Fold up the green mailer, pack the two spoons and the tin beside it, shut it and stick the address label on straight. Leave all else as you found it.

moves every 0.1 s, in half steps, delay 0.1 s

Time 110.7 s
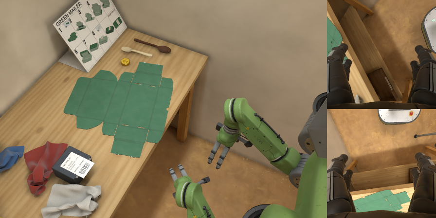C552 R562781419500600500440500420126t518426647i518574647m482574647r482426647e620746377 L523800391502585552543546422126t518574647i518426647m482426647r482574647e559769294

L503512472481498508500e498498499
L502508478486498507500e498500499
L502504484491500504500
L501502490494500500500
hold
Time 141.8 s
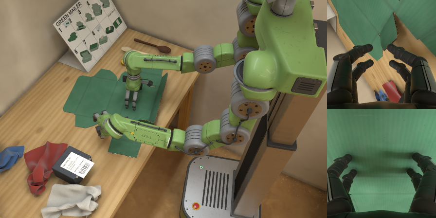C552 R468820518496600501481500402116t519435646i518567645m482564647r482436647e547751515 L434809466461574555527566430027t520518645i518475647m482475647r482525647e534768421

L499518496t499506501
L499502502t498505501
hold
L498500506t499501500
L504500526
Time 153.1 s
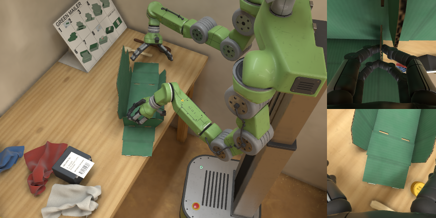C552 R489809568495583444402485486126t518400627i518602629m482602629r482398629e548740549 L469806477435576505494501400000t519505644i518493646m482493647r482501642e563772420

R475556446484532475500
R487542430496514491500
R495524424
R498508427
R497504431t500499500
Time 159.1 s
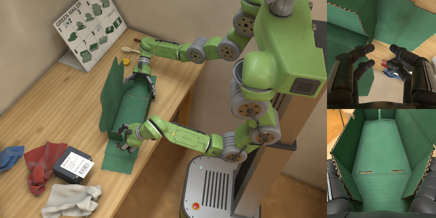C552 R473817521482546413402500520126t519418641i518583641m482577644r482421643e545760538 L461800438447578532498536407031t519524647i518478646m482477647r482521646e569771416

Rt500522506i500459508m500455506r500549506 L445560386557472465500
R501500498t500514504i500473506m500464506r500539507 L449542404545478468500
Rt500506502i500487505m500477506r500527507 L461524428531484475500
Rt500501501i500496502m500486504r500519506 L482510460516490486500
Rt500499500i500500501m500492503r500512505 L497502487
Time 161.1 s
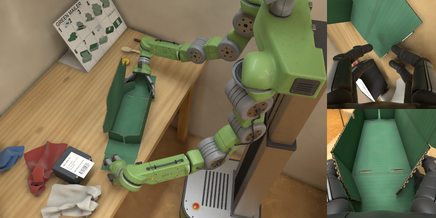C552 R473817522482546413402500520126t518420642i518578643m482575644r482423643e545760538 L450816418458574553529566431036t518527646i518475646m482475646r482525647e549770410

Rt500497499i500503499m500502500r500501501 L508506523
Rt500497499i500501500m500503499r500499500 L507500520t501497500
Rt501500500i500496502m500497501r500506503 L504488516t502496500
Rt500508504i500481508m500482506r500520507 L505472514
Rt500521508i500462511m500463508r500539509 L505456514t502492499
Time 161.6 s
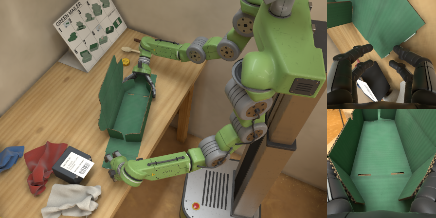C552 R472817522482546413402500520126t518415640i518586639m482579643r482418642e545760538 L451814421459574553529566431039t517530648i518475646m482475646r482525647e550770411

Rt500532509i500445510m500444505r500559506 L505446520t502490498
Rt500530508m500442504r500559505 L506440526t502489498
Rt500521506i500464507m500454506r500547507 L507436535t502489497
Rt500511504i500476507m500466507r500535508 L508434541
Rt500504502i500488505m500477506r500524507 L510434548
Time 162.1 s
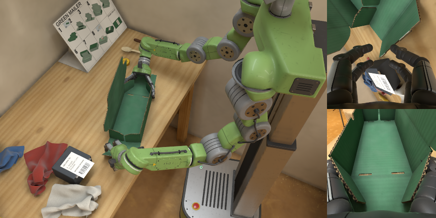C552 R472817521482545413402500520126t518422642i518577643m482577644r482422643e545760538 L452799427459574553530566431032t519523646i518475646m482475646r482525647e551768412

Rt500501501i500495503m500484505r500517506 L508440541t500497499
Rt500500501i500499501m500489504r500512505 L502452499
Rt500500501i500499501m500492503r500510504 L493470455t500499500
Rt500506502i500488504m500476506r500526507 L491502440t499503501
Rt500518506i500471508m500458507r500542508 L492528444t499505501
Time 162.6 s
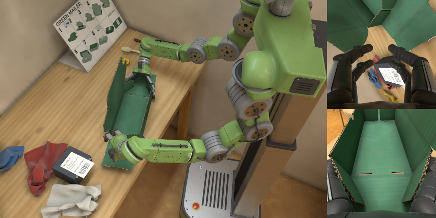C552 R473817521482545413402500520126t518418641i518580642m482578643r482421643e545760538 L452787427458573554530567432029t520520645i518475646m482475646r482525647e550764412

Rt500522506i500465508m500451506r500549507 L494544451
Rt500517505i500469507m500455506r500545507 L495540457
Rt500508503i500483505m500468507r500533507 L496524474
Rt500502501i500493503m500477506r500523506
Rt500500501i500498501m500486504r500516505 L502498499
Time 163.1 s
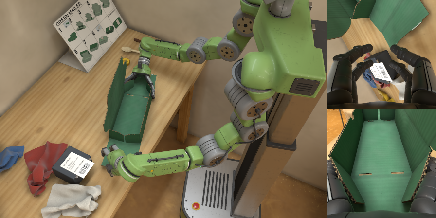C552 R472817521482545413402500520126t518422642i518577643m482577644r482422643e545760538 L450796417459573554530567432034t519525646i518475646m482475646r482525647e547765409

Rt500498500i500501500m500492503r500510504
Rt500498499i500502499m500496501r500506502
Ri500500501m500491504r500510504
Rt500501500i500497501m500491503r500509503 L502508501496502499500
Rt500501501i500498501m500498501r500502501 L502534501487512495500
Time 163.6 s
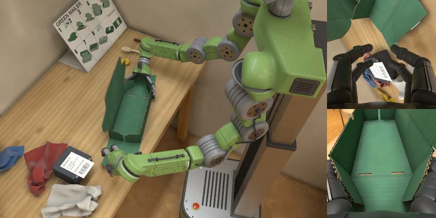C552 R472817521482545413402500520126t518418641i518581641m482579643r482421643e545760538 L450796417459573554530567432034t519525646i518475646m482475646r482525647e547765409

Rt500500501m500500499r500499500 L502558501478522488500
Rt500501502i500503499m500501500 L502568501474524487500
Rt500507504i500494503m500493504r500508504 L504566501476522488500
Rt500513505i500485506m500484506r500518506 L504558507
Rt500509504i500487506m500488505r500512505 L506544516496504499500
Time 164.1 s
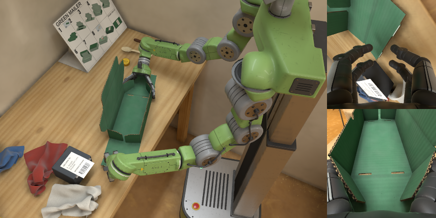C552 R472817521482546413402500520126t518418642i518583640m482579643r482420643e545760538 L451811417475586545522551416034t519525646i518475646m482475646r482525647e541766409

Rt500505502i500491504m500491503r500509503 L509526529503500503500
Rt500501501i500497502m500494502r500505502 L511506538505502503500
Rt500500501i500498501m500496501r500503501 L508486533502502501500
Rt500499500i500500501m500498501r500501500 L507470527499504498500
Rt500499500i500501500m500499501r500499500 L507460535497504497500
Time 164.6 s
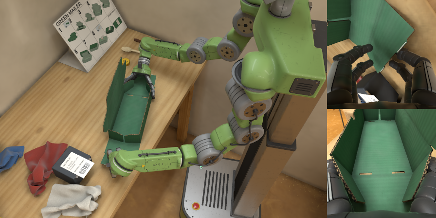C552 R472817521482545413402500520126t518419643i518581642m482579643r482421643e545760538 L453815424475585547520552417034t519525646i518475646m482475646r482525647e544767411

Ri500501499m500500501 L510454548497508497500t500503501i500498500m500498500r500503500
Rm500500499r500499500 L513446559497520495500
Rt500501500i500499500m500500499r500499499 L518438567498534491500t500505500i500496500m500496500r500505500
Rt500501500i500499501m500501499r500498499 L521444572499542489500t500504500i500496500m500496500r500504500
Ri500498501r500499499 L522456576501544490500t500503499i500496500m500496500r500504500
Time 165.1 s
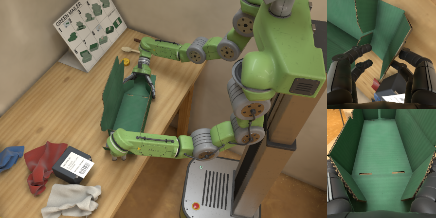C552 R473817521482546413402500520126t518416641i518585639m482581642r482419642e545760538 L456801438488587547507548413043t518532647i518472647m482472646r482528647e541763414

Rt500505503i500491505m500495503r500505502 L525466577503544488500t500503499i500495500m500495500r500505500
Rt501506503i500488505m500492503r500507503 L526472575507538489500t500503499i500495500m500495500r500505500
Rm500493503 L521482570508524492500t500504500i500494500m500494500r500506500
Ri500492504r500507503 L514490557509508496500i500495500m500495500r500505500
Rt500505502i500493503m500494502r500509503 L510494542509500498500i500495500m500495500r500505500
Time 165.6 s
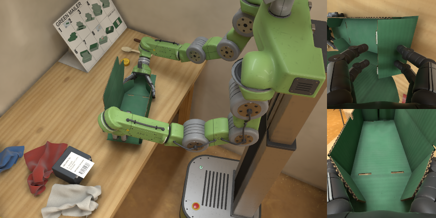C552 R473817521482545413402500520126t518418641i518582641m482578643r482420642e545760538 L462794456508586550485550415055t518537646i518466647m482466646r482536647e532756419

Rt500506503i500492504m500493503r500510504 L507498529507500498500t500502500i500495500m500496500r500505500
Rt500506503i500489505m500491504r500511505 L507506520502500499500m500497500r500505500
Rt500506503i500488505m500489504r500512505 L506512518498500499500t500501500i500498500
Rr500511504 L504516516494498500500
Rt500504501i500495502m500493502r500507502 L505518514489498501500
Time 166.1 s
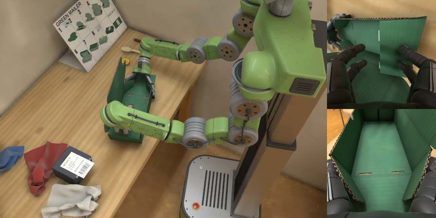C552 R473817521482545413402500520126t518420642i518579642m482578644r482421643e545760538 L464794465509585551484552416064t518540646i518460647m482461646r482541646e533756421

Rt500501501i500499501m500497501r500504501 L503518511485498502500r500502501
Rt500499500i500501500m500499500r500501500 L504520509482500504500
Ri500501499m501500500 L502520507482500504500
Ri500501500m500501500r500499500 L501516502t500498500i500502500m500502500r500498500
Rm500501500 L500496492504498499500t500493500i500511499m500511499r500490500
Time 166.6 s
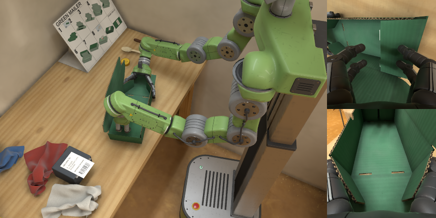C552 R473817521482545413402500520126t518418642i518583641m482579643r482420642e545760538 L464797467506592538483538409063t518539646i518460647m482461646r482540646e533756424

Rt500501500i500500501 L496472474520500495500t500482497i500526494m500526494r500474495
Rt500501500i500499500m500501499r500500499 L490448442537500493500t500470491i500542485m500542485r500458486
L488444418545500493500t500501501i500497501m500497501r500501501
Rt500502502i500493503m500499501r500503502 L490462421537498493500r500517505
Rt500505503i500488505m500493503r500508504 L496484453519500497500t500518506m500476508
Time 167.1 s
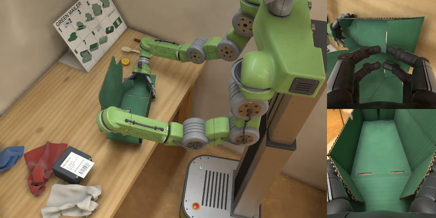C552 R472817521482545413402500520126t518417641i518586639m482580642r482418641e545760538 L462788456510580559486560421020t518521644i518485642m482485642r482515642e532753418

Lt500507501r500515502
Lt500501500r500509501
Rt500505502i500492504m500494502r500508503 L502498501500500500500
Rt500506503i500491504m500492503r500510504 L502498494502500501500r500505501
R502500501i500490504m500491503r500511504 L498498483504500499500
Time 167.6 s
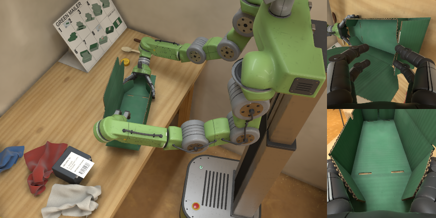C552 R472817521482545413402500520126t518419642i518581641m482578644r482421643e545760538 L461786452511577563486564424050t518533647i518468646m482468647r482535647e531752415

Rt500506503i500488505m500489504r500512505 L496498466511500497500r500502500
Rt500505502i500491504m500492503r500508503 L492494450518500496500m500501500r500503500
Rt500502501i500496502m500496502r500505502 L492498442516500496500t500497500i500503500m500502500r500495500
Rt500501500i500498501m500498501r500502501 L491504440
Rt500499500i500500501m500499500r500501500 L491510440m500502500
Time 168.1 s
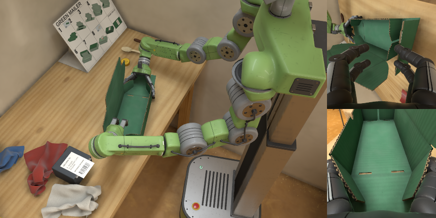C552 R472817521482546413402500520126t518419642i518580642m482578644r482421643e545760538 L460786442513570571488572432047t518531647i518469646m482469647r482535647e528750410

Ri500501500m500501500r501500500 L491510440t500493498i500509498m500510498r500490498
Ri500501499m500502499r500499499 L492514436496500501500t500484496i500522494m500523494r500478494
Rt500501500 L491524432491498502500t500498500i500501500m500501500r500497499
Rt500501500i500499500m500502499 L493522447489500503500t500496500i500506500m500505500r500492499
Ri500499501r500499500 L498510475493500502500t500507502i500490503m500489503r500509503
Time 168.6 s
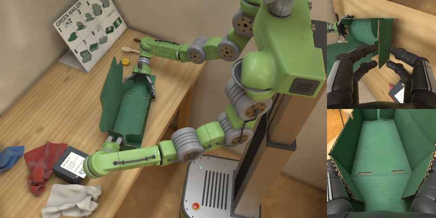C552 R472817521482546413402500520126t518417641i518585639m482580643r482419642e545760538 L456791425512572569488570429025t518522645i518481644m482481644r482520644e523748404

Rt500503502i500492505m500496502r500505503
Rt500507503i500485507m500489504r500511505 L504498501
Rt500512505i500476509m500481506r500519507
Rt500509503i500483506m500487504r500515505
Rt500505502i500491504m500492503r500510503
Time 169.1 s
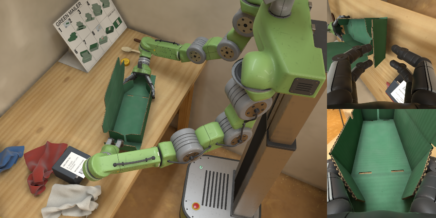C552 R472817521482546413402500520126t518421643i518578643m482576644r482421643e545760538 L456791423512573567487568428036t518526646i518474646m482473646r482527647e523748403

Rt500500501i500499500m500497501r500504501 L502498499
Rt500499500i500501500m500500501r500501501 L505496497
Rt500499500i500502499m500501500r500500501
Ri500501500m500501500r500499500
Rt500499500i500501500m500501499r500499499
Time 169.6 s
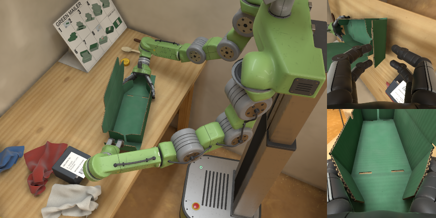C552 R472817521482546413402500520126t518419642i518582641m482578644r482420643e545760538 L457791423512573567487568428037t518526646i518474646m482473646r482527647e523748403

Rm500501499r500499499
Rm500502499
Rt500501500i500498501
Ri500499500m500502499
Rt500501500 L502502499i500501500m500501500r500498500
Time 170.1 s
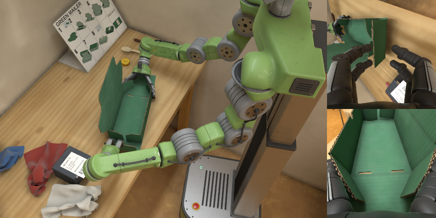C552 R472817521482546413402500520126t518417641i518586640m482580643r482419642e545760538 L457791423512573567487568428037t518526646i518474646m482473646r482527647e523748403

R502496501501500504500t500499500i500499500m500499500 L508512494498498499500i500500501m500501500r500499500
R502492501500500508500i500500501m500499500 L512526487496496501500m500501500
R502490499501500511500t500498499i500501500m500501499r500499499 L511550488m500499500
R502492499501500511500m500502499r500499499 L509572498m500499500
R502496499r500499499 L507578522
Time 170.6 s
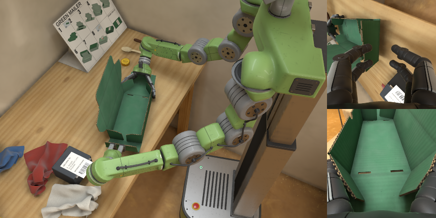C552 R472816521480546413402495520126t518415640i518589638m482580642r482418641e547761537 L458799421511574566488567427037t518526646i518474647m482474646r482526647e525751403

R500496500 L506568539
Ri500498501 L506540533
Ri500497501
L504500501
Ri500497501
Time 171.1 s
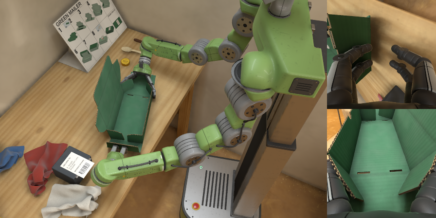C552 R472816521479545413402493520126t518414640i518589638m482582642r482416640e547762537 L459810427511574566488567426037t518526646i518474647m482473646r482526647e527758405

Rt500501501r500501501 L502498499
R500500500500500500500t500502501i500498501m500503499r500499500 L505488512500498500500
R500504500499500496500t500505502i500494503m500497501r500503501 L515466539498498499500
R500504500498500491500t500508504i500489506m500490504r500509504 L521454561498498501500e528504528
R502504501498500491500t500506503i500490505m500491504r500507503 L521456572498500501500e525506529
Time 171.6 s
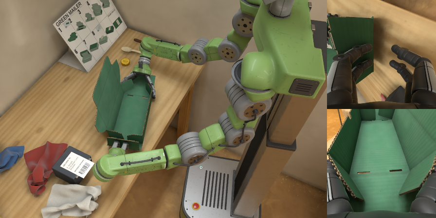C552 R472816521480545413402495520126t518415640i518588637m482583641r482416640e547761537 L460808430510575566489566426037t518526646i518474647m482473646r482526647e529758407

R502504501500500494500i500489505m500494503r500507503 L516472574498500499500
Rt500504502m500495502r500507503 L513486578498500499500
Ri500492504m500496502r500506503 L511502577498500499500i500499499
Rt500502500i500496502m500499500r500503501 L510516571498500499500
R502500494501498498500t500500499i500498501m500501499r500501500 L509522554498500501500i500498500
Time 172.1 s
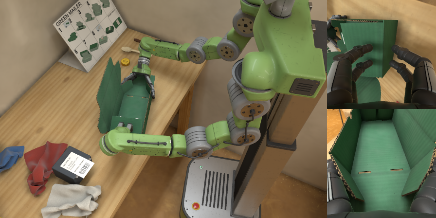C552 R472817521482545413402499520126t518419642i518585639m482575645r482420642e545760538 L464802451509577563489564424036t518526646i518475646m482473646r482526647e535760414

R505502489501492498500t500499500i500499501m500503499r500499500 L507514529
R506502485500488500500i500499501m500501500
R504500485t500500501i500498501m500498501r500500501
R504500486t500502501i500498501m500501500r500499500 Lt500498500i500503500m500503500r500496500
Rt500509504i500488506m500491504r500509504 Lt500494499i500509498m500509498r500491498
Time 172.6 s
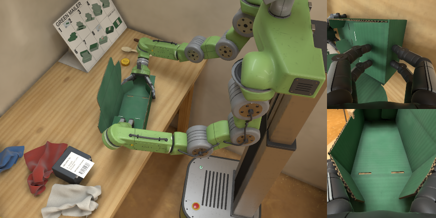C552 R472817520486545412401500515126t518417641i518588637m482579643r482418642e543759539 L465804456509578562489563423038t518527646i518473646m482473646r482527647e536762416

Rt500515506i500480509m500481506r500518506
Rt500515506i500476510m500477507r500521507 Lm500507498
Ri500480508m500477507 Li500504499m500503499
R500500492i500489505m500477507 Li500503500
Rt500511504i500491504m500479506r500517505 Lt500497499i500501500m500500501r500494499
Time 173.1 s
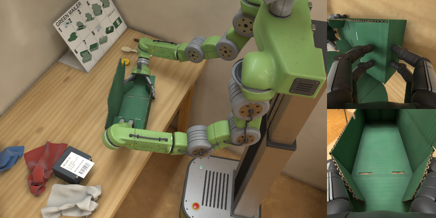C552 R473817520486545412401500515126t518422644i518580641m482578644r482422644e543759539 L465804456509578562489562423032t518526646i518477645m482478645r482526646e536762416

Rt500509504i500493504m500482506r500514505 Lt500498499i500499500m500499500r500496499
Rt500506503i500496502m500486505r500510504 Lt500499500m500498501
Rt500504502i500499501m500491504r500506502 Lt500499500i500498501m500497501r500498500
R502500494t500502501m500497502r500502501 Lr500497500
R501500496t500501500i500499500m500500499r500500499 Lt500498499m500500501r500496499
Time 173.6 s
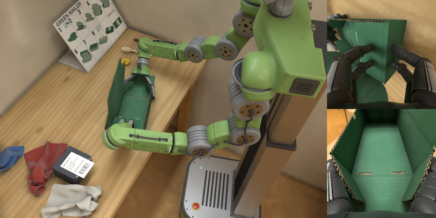C552 R473817520487545412401500515126t518421644i518582641m482580643r482422644e543759539 L465804456509578562489562423034t518527646i518476646m482476646r482527646e536762416

Rt500500499i500499500m500500499r500499499 Lm500502499
hold
Lt500497500i500502500m500504499r500495500
Rt500501501 Lt500495500i500505499m500505499r500492499
Ri500496502r500501501 Lt500495499i500506498m500505499
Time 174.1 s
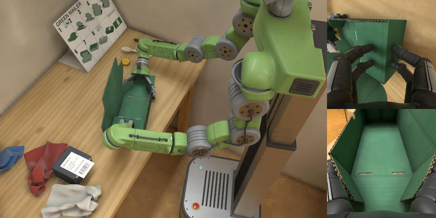C552 R473817520487545412401500515126t518420642i518585639m482581642r482420642e542759539 L465805456509578562489563423035t518526646i518475646m482476646r482526646e536762416

Rt500499500i500502499m500502499r500497499
Rt500503502i500497502m500497502r500503502 Lt500497499i500502499m500502499r500495499
Rt500505503i500495503m500494503r500505503 Lt500498500m500501500r500496499
Lt500499500i500499501m500499500r500497500
Ri500493504m500496502r500504502 Lt500499500i500498501r500498500
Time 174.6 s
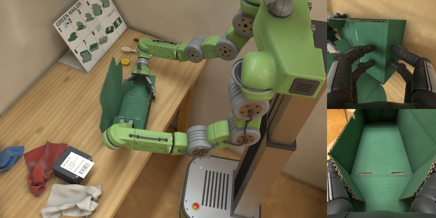C552 R473817520487545412401500515126t518419642i518587638m482580643r482420643e542759539 L465805456509578562489563423032t518525646i518477645m482477646r482525646e536762416

Rr500504501 Lt500500499i500497501m500498501r500499500
Rt501503501i500495503m500497501r500502500 Lt500500499m500498501
Rt501502501i500497502m500499500r500500499 Lt500501500m500498501r500499500
Rt500501500i500498501m500501499r500498499 Lt500497500i500503499m500501500r500496499
Rt500502501i500497502m500499500r500499500 Lt500494499i500507498m500506498r500492498
